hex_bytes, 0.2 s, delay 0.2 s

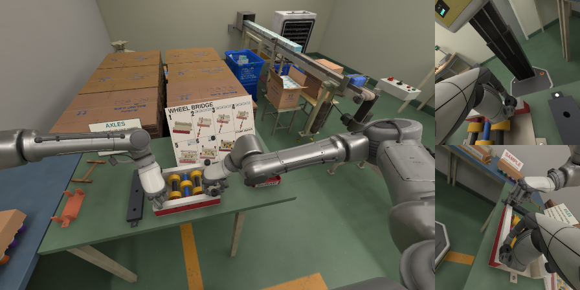R -13 576 347, 1 100 -1, -100 1 -1, 10, tips 16 32 134, 19 67 135, 7 49 68, -11 46 60. L -215 576 311, 1 100 1, -53 0 84, 7, tips 17 -38 133, 16 -73 136, 7 -48 68, -11 -47 60. Base. Camera 662, 0 69 72, 100 0 0

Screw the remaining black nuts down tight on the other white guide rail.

800800800800800800FFF80176E8657E587685A8008008008008008007FB7FA80B8037F7805FFF7F387F8597DC773889800800800800800800800800800
